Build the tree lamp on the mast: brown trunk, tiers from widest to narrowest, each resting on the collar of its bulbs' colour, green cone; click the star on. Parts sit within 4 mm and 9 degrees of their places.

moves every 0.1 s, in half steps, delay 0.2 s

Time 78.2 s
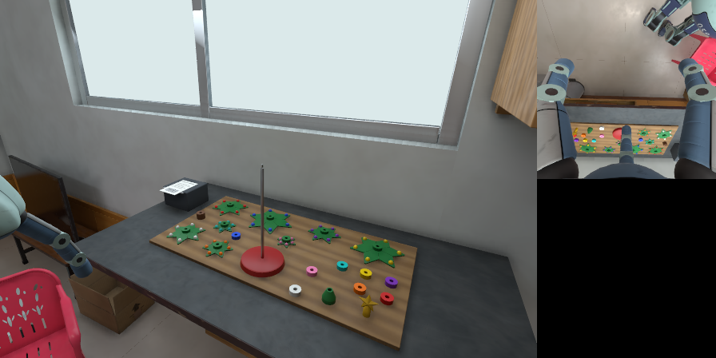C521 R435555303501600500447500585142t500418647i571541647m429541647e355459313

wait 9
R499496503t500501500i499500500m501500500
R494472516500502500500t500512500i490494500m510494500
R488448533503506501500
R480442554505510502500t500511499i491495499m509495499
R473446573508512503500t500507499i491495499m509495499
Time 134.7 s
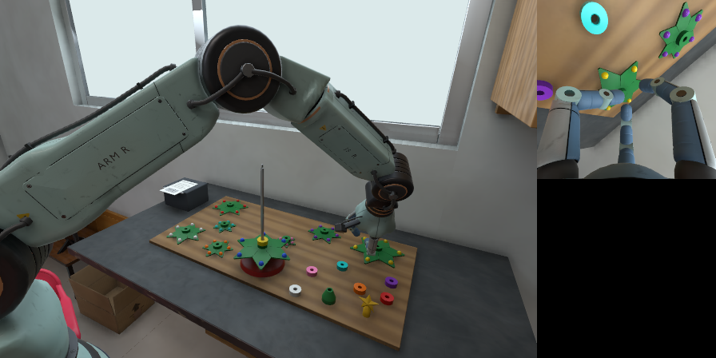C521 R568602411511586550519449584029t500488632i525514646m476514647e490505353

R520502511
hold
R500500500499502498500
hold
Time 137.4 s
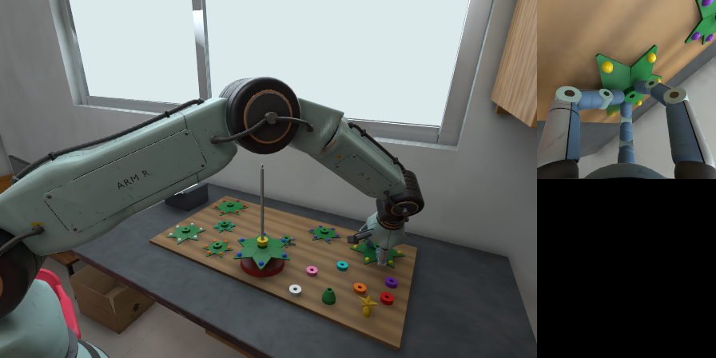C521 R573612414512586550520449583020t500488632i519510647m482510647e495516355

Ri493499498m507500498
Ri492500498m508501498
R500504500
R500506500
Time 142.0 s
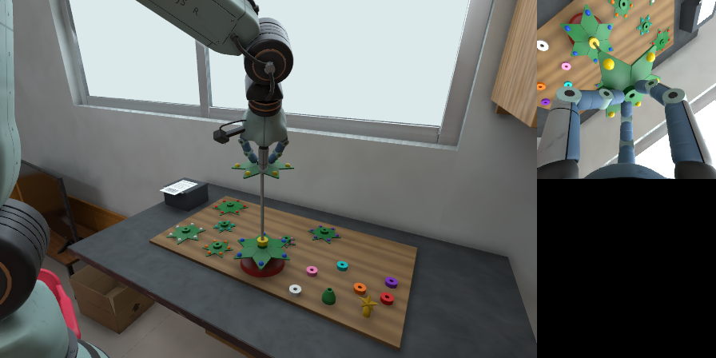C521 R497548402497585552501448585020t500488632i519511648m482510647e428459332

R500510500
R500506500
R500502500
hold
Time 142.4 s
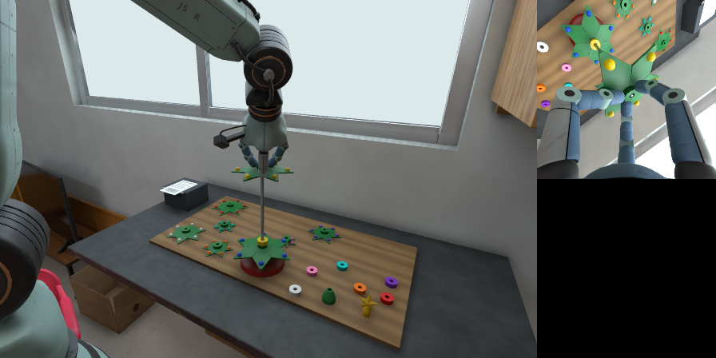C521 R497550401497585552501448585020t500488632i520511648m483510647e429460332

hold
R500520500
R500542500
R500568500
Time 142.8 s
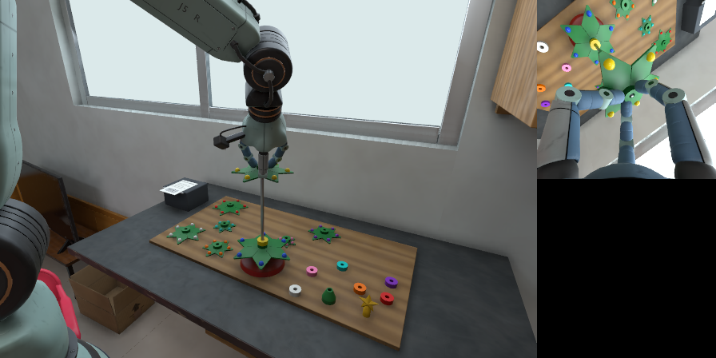C521 R497550401497585552501448585020t500488632i520511648m483510647e429460332

R500586500
R500594500
R500594500
R500594500
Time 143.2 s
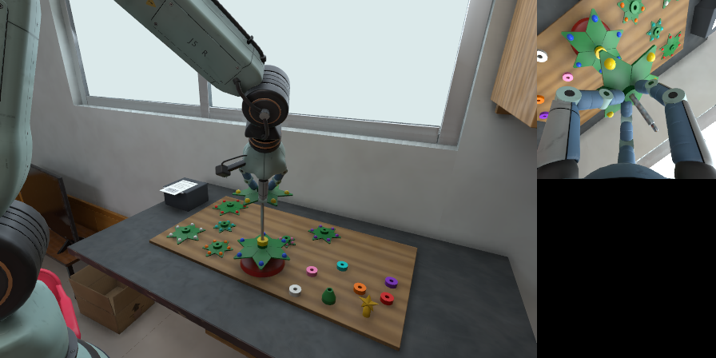C521 R497569402497585552501448585020t500488632i519511648m483510647e438462337

R500592500
R499582498
R499568498m502500499
R500546500
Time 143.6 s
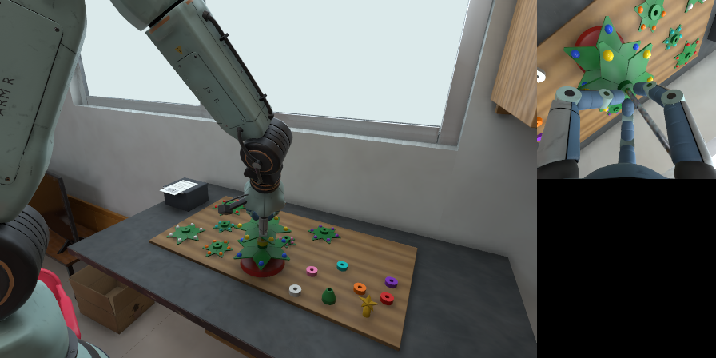C521 R497588402496585552501448585014t500488632i515510647m488509645e450468344

R498526501
hold
R500504500500500500500m501499500
hold
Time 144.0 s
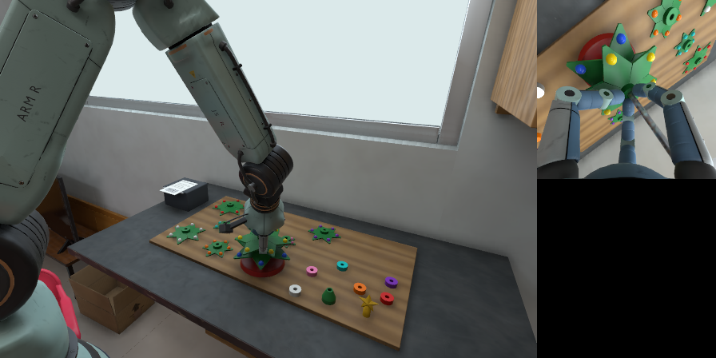C521 R496595401497585552501448585014t500488632i514511647m488511645e454470346

hold
R500500500
hold
Ri500499500
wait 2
R503502501500486500500
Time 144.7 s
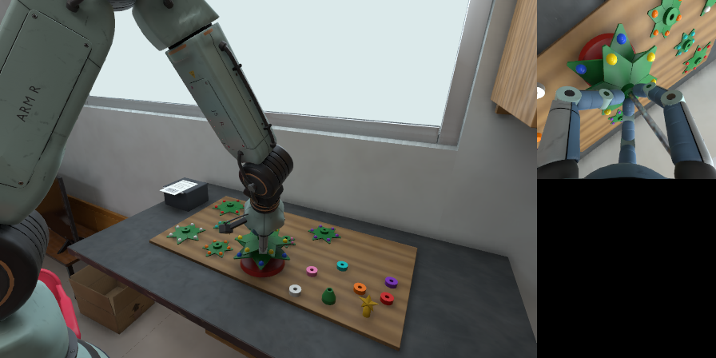C521 R497595401497585552501448585014t500488632i514511647m488510645e454470346

R505502502500474500500
R504502500500480500500
hold
hold
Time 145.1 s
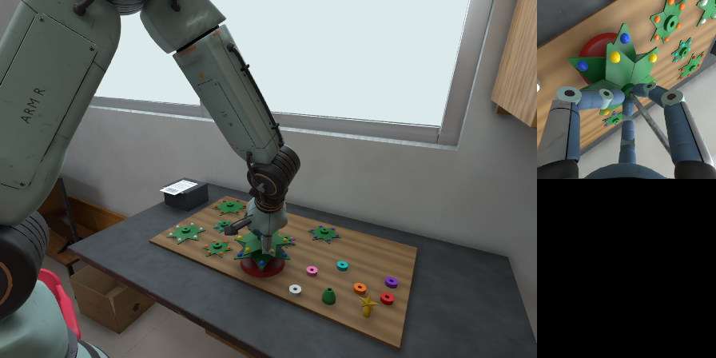C521 R497595402490585552490447584014t500488632i514511647m489510645e457472347

Ri503501500m497501500
hold
hold
Ri503501500m498502500
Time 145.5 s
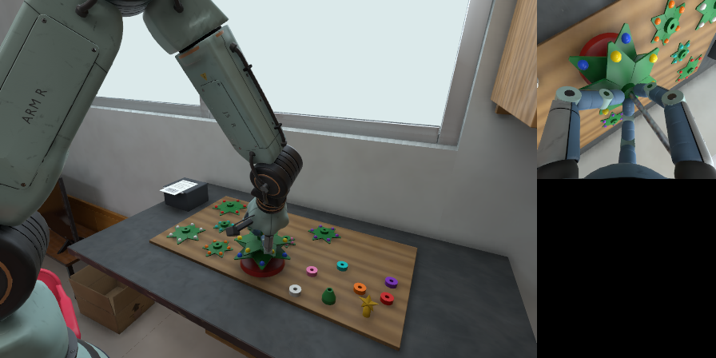C521 R497595401490585552490447584015t500488632i515512647m488510645e457472347

Rm498502499
Ri503501499m498502499
Ri503501500m496501500
Ri504501500m494501501
Ri505501501m493501502
Rm494501502
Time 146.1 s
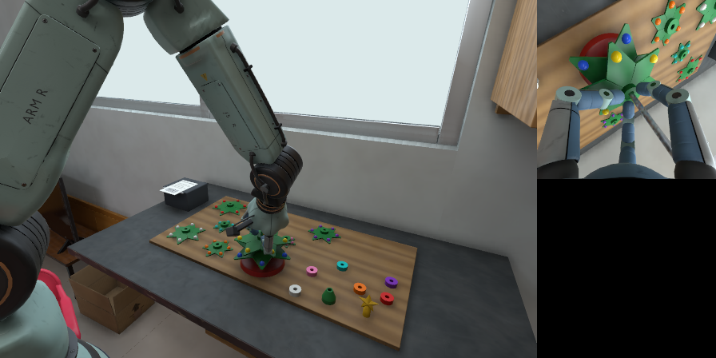C521 R497595401490585552490447584021t500488632i519514646m483513644e457472347

Ri503500500m495501501
Ri502500500
R500498500
R502496490
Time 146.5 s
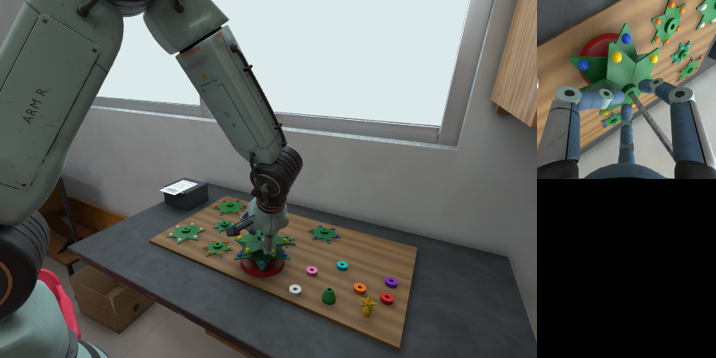C521 R497595401490585552490447584029t500488632i524514647m476514646e457472347

R508492479
R521488467
R536488458500498500500
R558492453
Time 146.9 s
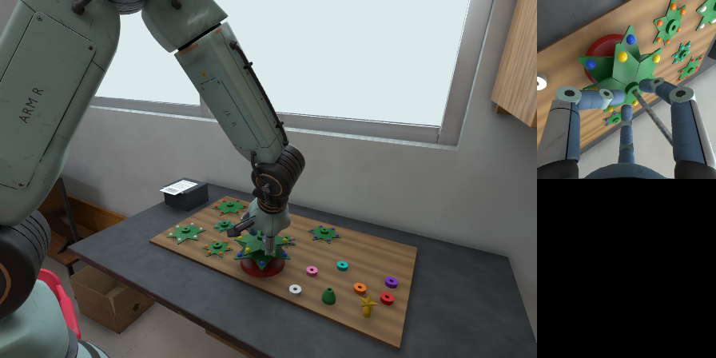C521 R499593397490585552490447584029t500488632i524514647m475514646e457471344

R580496452
R594502459499500498500
R600508465
R598512470499500498500
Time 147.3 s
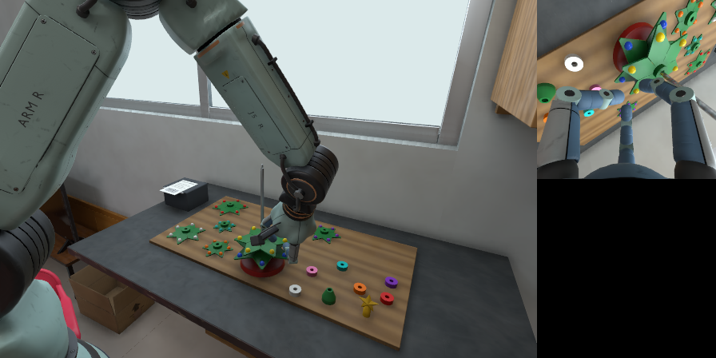C521 R515592387490585552489447584029t500488632i524514647m475514646e465474341

R596516471499498498500
R596520469
R596524469498500496500
R597528467
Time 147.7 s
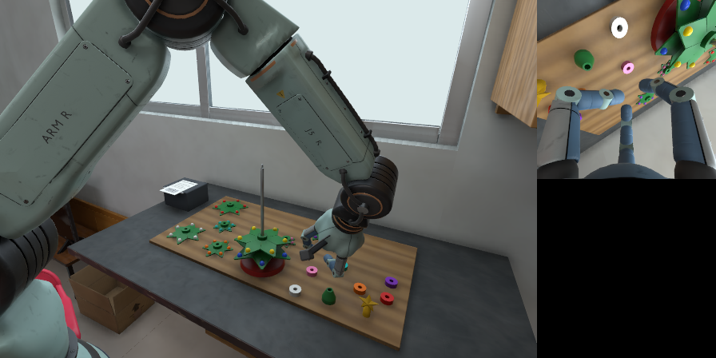C521 R536595380490585551487448584029t500488632i524514647m475514646e479484339

R591528465
R582528467501500497500
R571526472
R552522480
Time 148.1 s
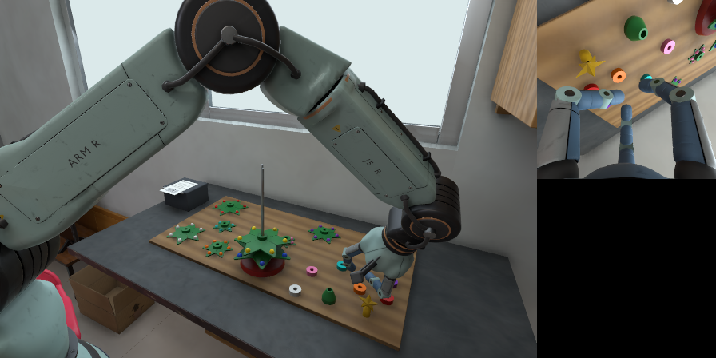C521 R556601373491586551486448585029t500488632i524514647m475514646e491497335

R535516485
R518508492
hold
hold
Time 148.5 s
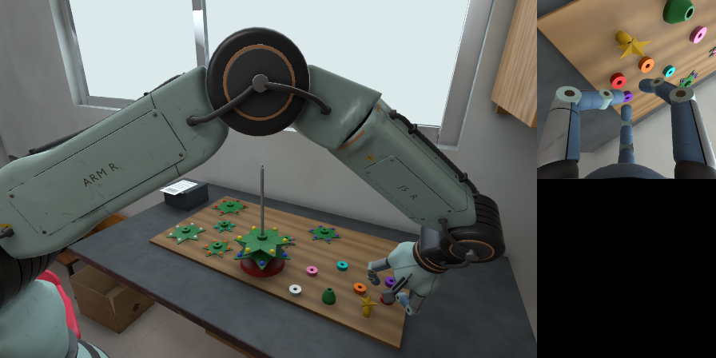C521 R564605369491586551486448584029t500488632i524514647m475514646e497505333

hold
R502512499
R504526498499500498500
R502536499
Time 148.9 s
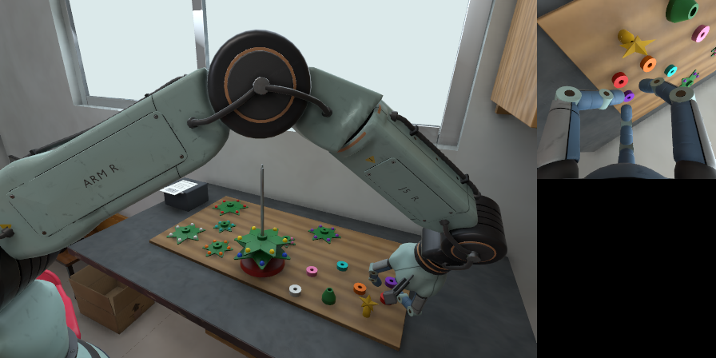C521 R565606369491586551486448585029t500488632i524514647m475514646e497506333

R500538500
R500530500
R500520500
R500510500
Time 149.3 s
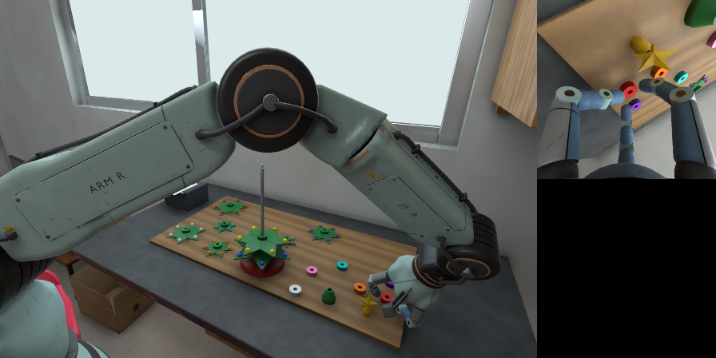C521 R565613369492586551486449585029t500488632i524514647m475514646e499510333

hold
hold
Ri497498501m503498501
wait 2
Ri495497499m504498500
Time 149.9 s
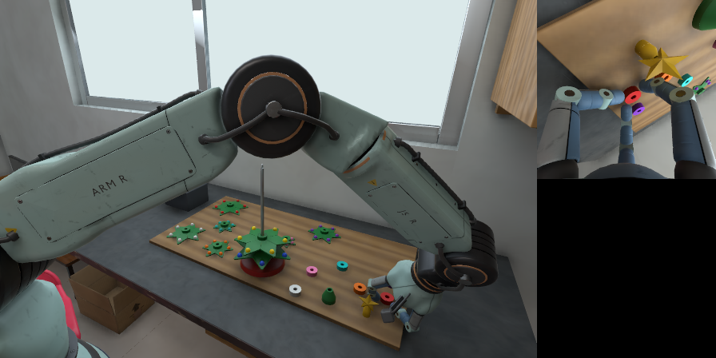C521 R565614369492586551486449585028t500488632i523514647m476514647e499510333

Ri495497499m504498500
Rm505498499
Ri495498499m505498499
Ri494498499m506497499
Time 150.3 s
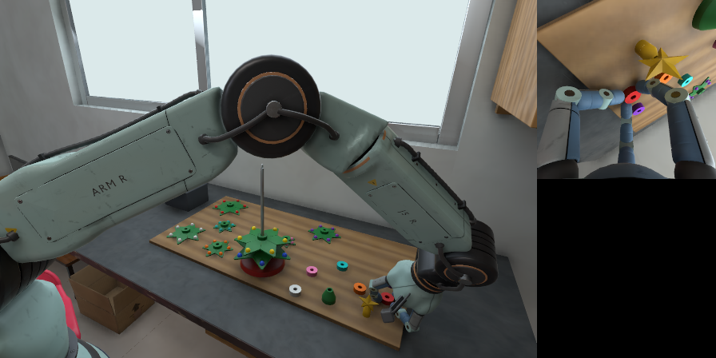C521 R565614369492586551486449585022t500488632i520511647m479512648e499510333

Ri494499499
Ri493499498m507497498
Ri491499497m508497497
Ri491500497m508498497
R500500500
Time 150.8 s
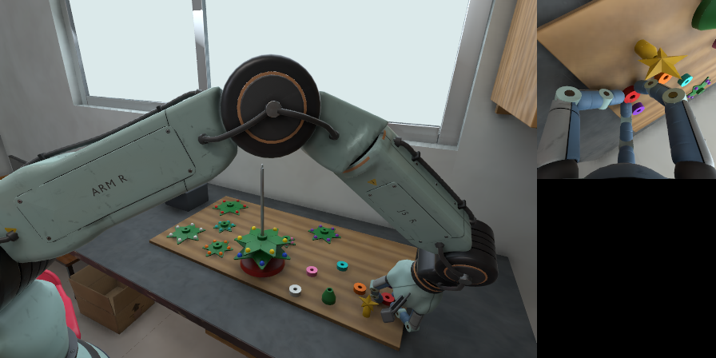C521 R565614369492586551486449585021t500488632i519510648m480511648e499510333

R500496500
R500492500
R498480501
R493466503
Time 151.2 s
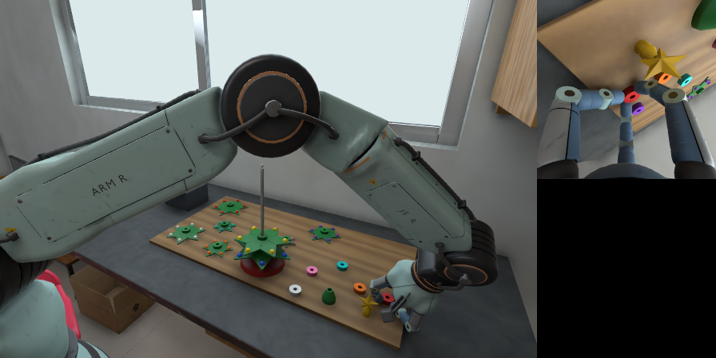C521 R565614369492586551486449585020t500488632i518510647m480510648e499510333

R483448507500498500500
R475432513
R462420519501496502500
R451414523501494502500
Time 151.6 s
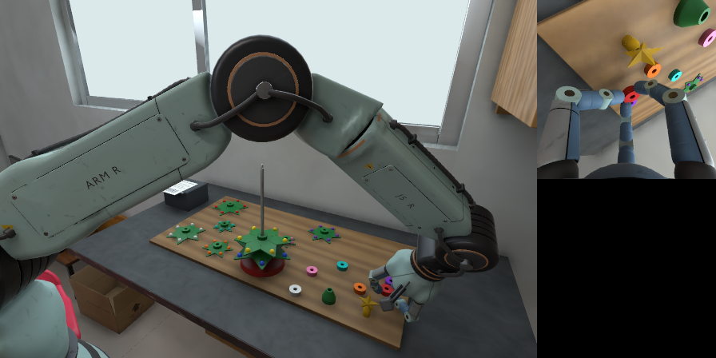C521 R562605370492586551485449585020t500488632i518510647m480510648e494501333

R444414527500492500500
R440416528500492500500
R437420530501490502500
R435422531501490502500
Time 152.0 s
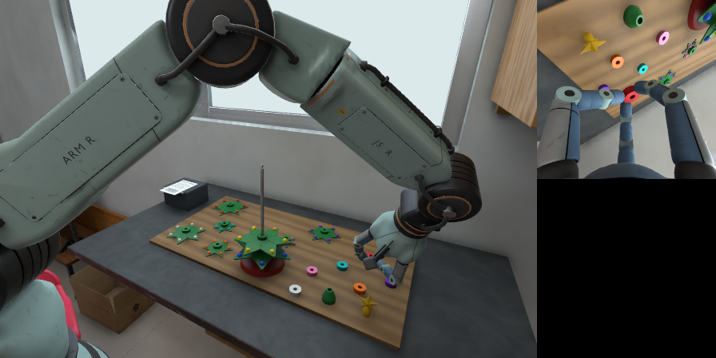C521 R552587375490586550481449584020t500488632i518510647m480510648e482487336

R433422531501490502500
R432424534501490502500
R432428534501488502500
R430428535501488502500
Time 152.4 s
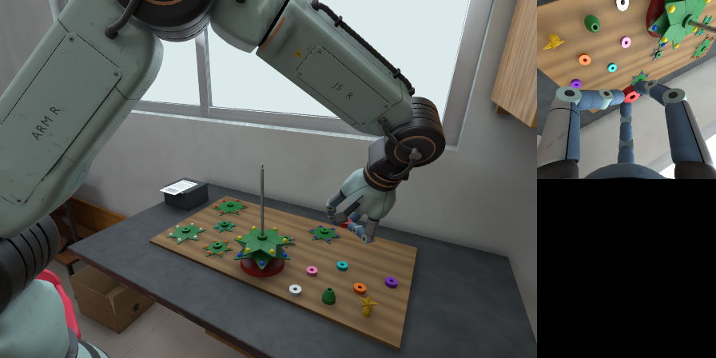C521 R537570382486586550476448582020t500488632i518510647m480510648e468475337

R427430534501488502500
R426434535501488502500
R425440537501486502500
R421446539501484502500
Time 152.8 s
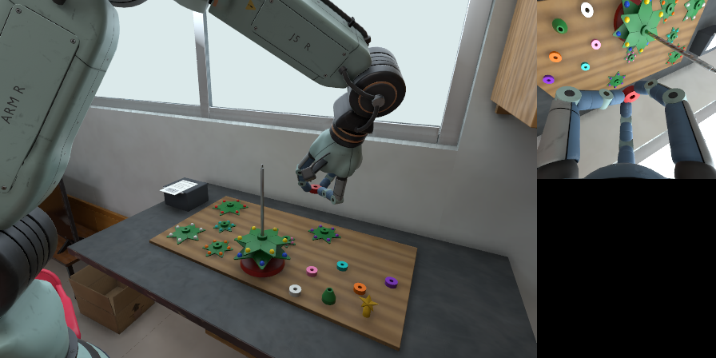C521 R522554390482585549469448580020t500488632i518510647m480510648e454468338

R425460537501486502500
R429474533501486502500
R446490526501490502500
R464498518500494500500
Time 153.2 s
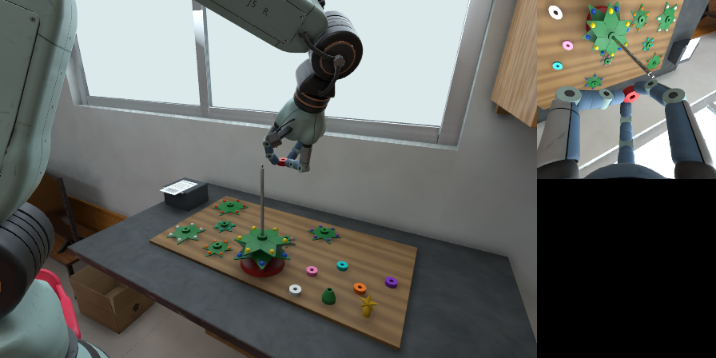C521 R505544398477585547462448576020t500488632i518510647m480510648e442463337

R482502510500496500500
R494500502
hold
hold
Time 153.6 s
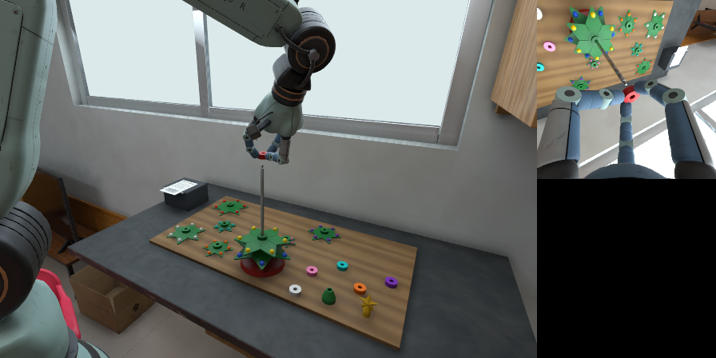C521 R498543401475585546458448574020t500488632i518510647m480510648e440462337

R500504500
R498508501
R496510502
R498510501502500499500
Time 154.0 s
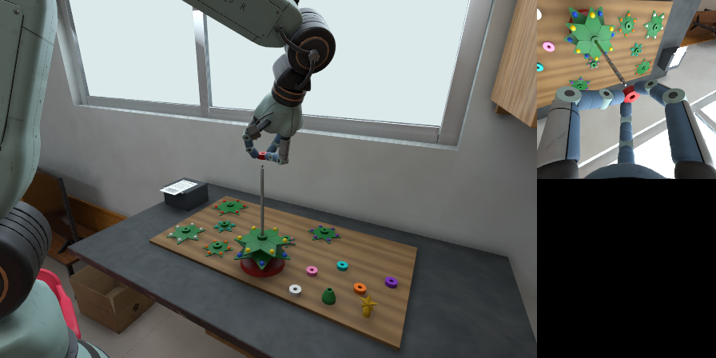C521 R498544401474585546458447574020t500488632i518510647m480510648e440463337

R500510500
R499510498
R500510500
R500510500
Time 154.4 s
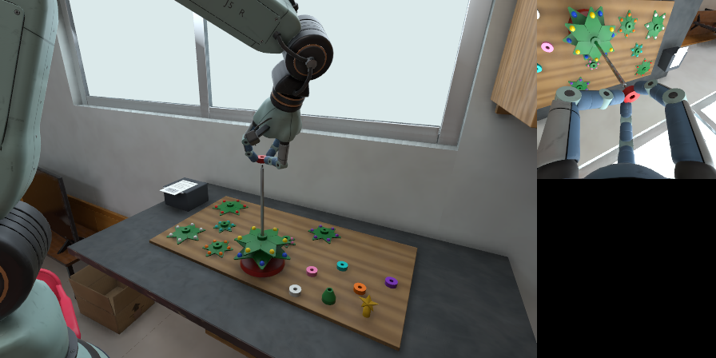C521 R497546401475585547458447574020t500488632i518510647m480510648e440463337

R500510500
R500510500
R500512500
R500512500
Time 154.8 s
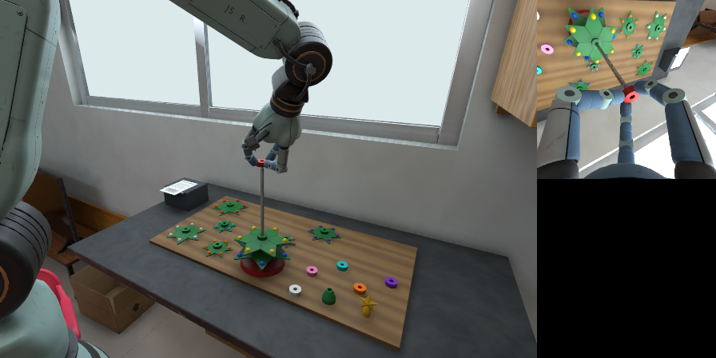C521 R497548401475585547458447574020t500488632i518510647m480510648e441463337

R500508500
R500504500
hold
hold
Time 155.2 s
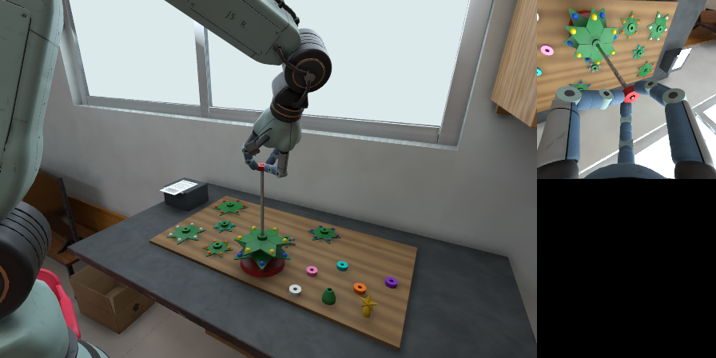C521 R497550401475585547458447574020t500488632i518510647m480510648e441463337

R500518500
R500540500
R500564500
R500580500
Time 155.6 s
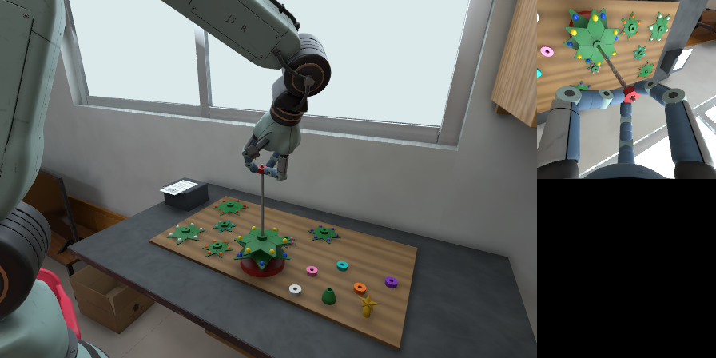C521 R497555401475585546458447574020t500488632i518510647m480510648e443464338

R500588500
R499588498
R499588498
R500584500
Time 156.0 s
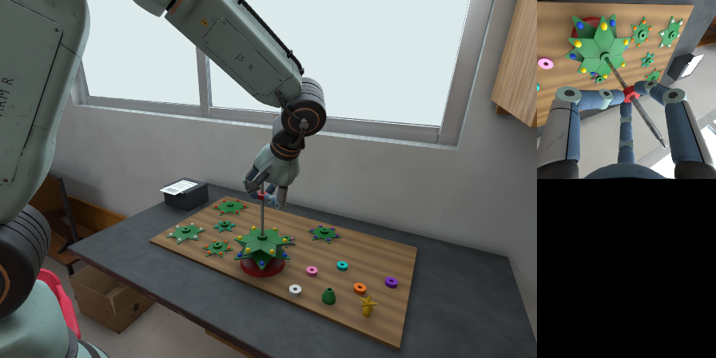C521 R497573401474585546458447574020t500488632i518510647m480511648e451467342

R500576500
R500564500
R499544498
R499526498
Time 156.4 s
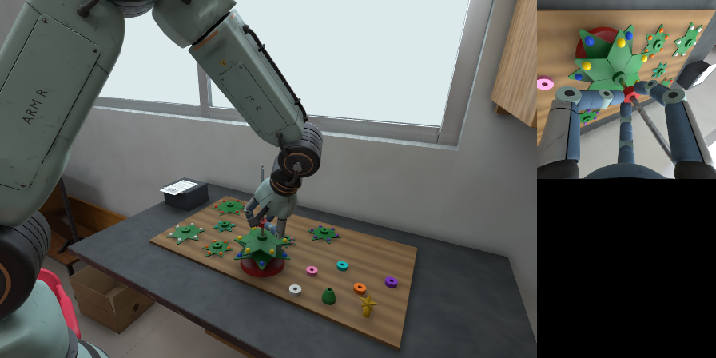C521 R498589401474585546458447574020t500488632i518510647m480511648e459473347

R500512500
R498504501
hold
hold
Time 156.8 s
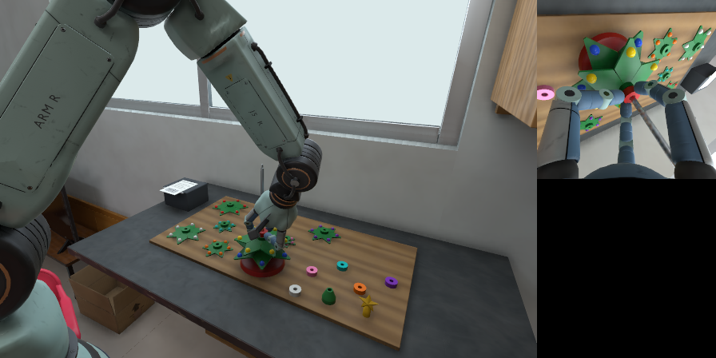C521 R497593401475585546458447574021t500488632i518510647m480511648e461475348

Ri503502499m496502500
hold
Rm497502499
Ri504502500m497502499
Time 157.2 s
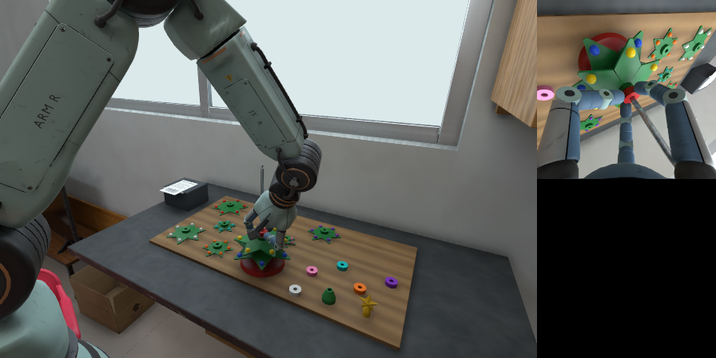C521 R497593401475585546458447574023t500488632i519511646m477512648e461475348

Ri505503501m499501500
Rm499501500
Ri503501500
Rm500501499
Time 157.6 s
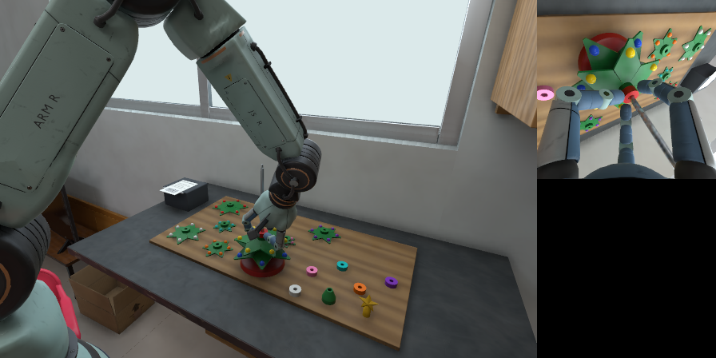C521 R497593401475585546458447574029t500488632i523514647m475513647e461475348

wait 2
R501496487
R501492473
R496488460500498500500
R488486453
